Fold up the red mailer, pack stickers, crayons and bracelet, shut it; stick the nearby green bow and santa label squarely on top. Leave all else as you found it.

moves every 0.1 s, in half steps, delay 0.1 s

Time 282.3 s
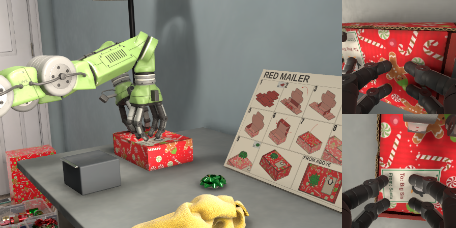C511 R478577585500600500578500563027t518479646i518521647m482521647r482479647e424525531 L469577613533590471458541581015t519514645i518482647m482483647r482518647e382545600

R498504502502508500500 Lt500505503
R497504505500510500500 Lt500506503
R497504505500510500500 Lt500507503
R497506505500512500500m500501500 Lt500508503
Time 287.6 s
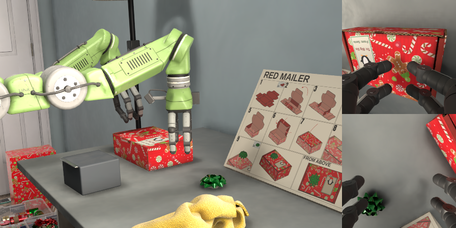C511 R502576549500600501503499600093t518445647i518554647m482554647r482446647e434531516 L465567613533590471458542581019t518518647i518482647m482483647r482518647e380542600

R535522421498442500500
R535522419500442498500
R531522423500446498500
R518512452498466498500
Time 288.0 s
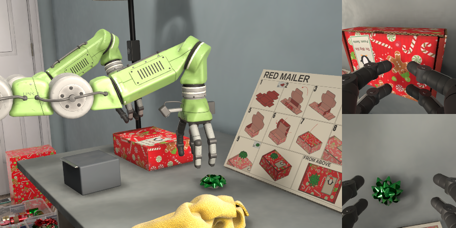C511 R511581533499600501462499592093t518445647i518554647m482554647r482446647e439535510 L465568613533590471458542581019t518518647i518482647m482483647r482518647e380542600

R505504483
hold
hold
hold
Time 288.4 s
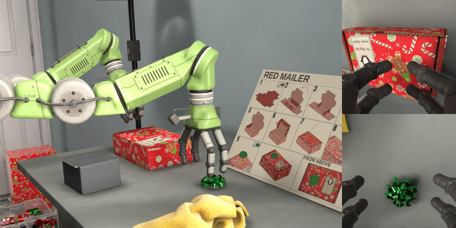C511 R513583526499600500448500586094t518445647i518554647m482554647r482446647e441536508 L465568613533590471458542581019t518518647i518482647m482483647r482518647e380542600

hold
R498498498 L498498498
R496496501
R496496501 L496498499
hold
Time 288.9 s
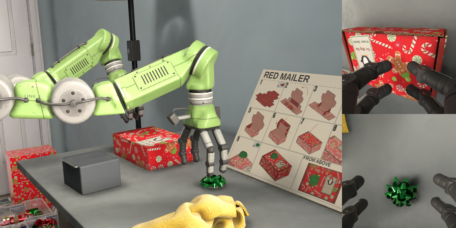C511 R513583526500600500448500586094t518445647i518554647m482554647r482446647e440536508 L465567613533590471458542581019t518518647i518482647m482483647r482518647e380542600

hold
L498498500
R510504508t500502500i500499500m500499500r500501500
R531510525t500506499i500493500m500493500r500507500
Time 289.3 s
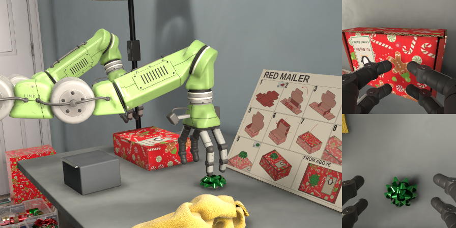C511 R513583527500600500449500586093t518445647i518554647m482554647r482446647e440536508 L464567613533590471458542581019t518518647i518482647m482483647r482518647e380542600

R536520530t500501500i500499500m500499500r500501500
R522532521t500504500i500494500m500494500r500506500
R507540507t500498500i500502500m500502500r500498500
R500540500502498498500
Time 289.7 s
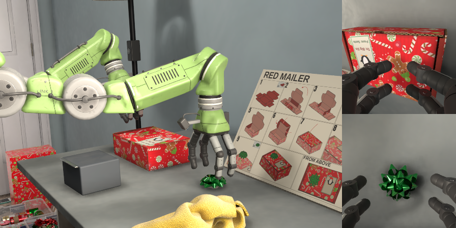C511 R519588531499600499448500586085t518450647i518550647m482550647r482450647e446535511 L465567613533590471458542581019t518518647i518482647m482483647r482518647e380542600

R498536498
R496534499
R498522500
hold
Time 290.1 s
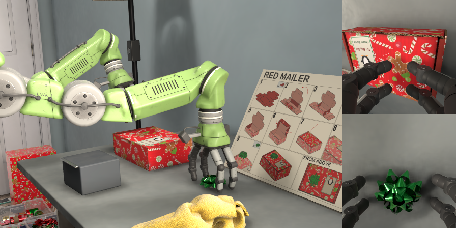C511 R519596531499600500448500585089t518447647i518552647m482552647r482448647e445539510 L464567613533590471458542581019t518518647i518482647m482483647r482518647e380542600

hold
Rt500504500i500498500m500498500r500502500
Rt500510500i500493500m500493500r500508500
Rt500512500i500489500m500489500r500511500
Ri500488500m500489500r500512500
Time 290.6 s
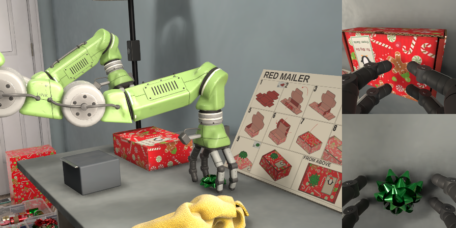C511 R519596531500600500448500585087t518450647i518552647m482552647r482448647e445539510 L464567613533590471458542581019t518518647i518482647m482483647r482518647e380542600

Rt500505500i500488500m500488500r500512500
R496504499t500503500i500488500m500488500r500512500
Rt500504500i500488500m500488500r500512500
Rt500505500i500493500m500495500r500511500
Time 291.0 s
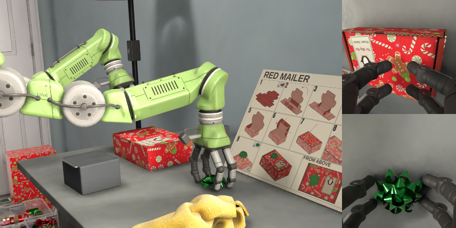C511 R520596531500600500448500585062t518461647i518539647m482538647r482462647e445539510 L464567613533590471458542581019t518518647i518482647m482483647r482518647e380542600

Rt500501500i500498500r500502500
Rt500505499i500492499m500493499r500507499
Rt500508498i500486497m500487497r500512497
Rt500510498i500484497m500485497r500515497
hold
Ri500486498
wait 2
R498502498t500507499i500489498m500490498r500511498 L467496522508498499500
